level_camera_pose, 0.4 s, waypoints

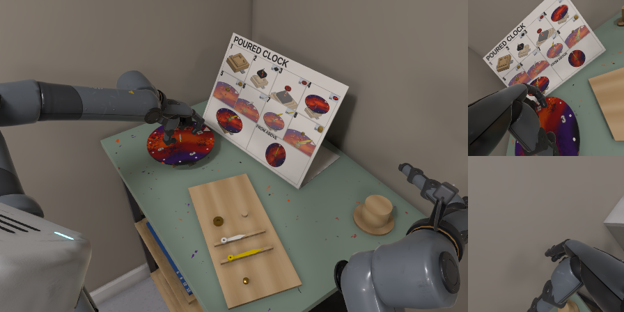R 318 430 410, 5 16 99, 97 21 -9, 96, tips 17 -13 122, 29 106 123, 6 107 125, -18 107 121. L -148 677 811, -1 100 1, -71 0 -70, 30, tips 17 -14 111, 27 -77 111, 6 -44 75, -13 -40 67. Camera 783, -1 68 73, 100 1 0
R580607353505516599597521491096t500500500i500500500m500500500r500500500 L463669453499600501429500430030t500500500i500500500m500500500r500500500

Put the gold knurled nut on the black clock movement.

R580608353505516599597521491096 L474673426499600499431499428023t500495497i500506498
